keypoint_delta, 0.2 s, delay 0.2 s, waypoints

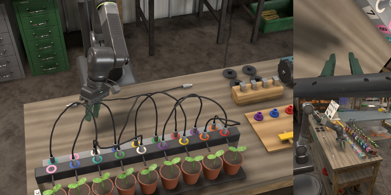R -209 993 977, -19 94 -27, -51 -33 -79, 30. Base. Camera 1056, -1 68 73, 100 1 0

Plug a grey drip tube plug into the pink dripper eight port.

R494506520458495522477496512 B500500500
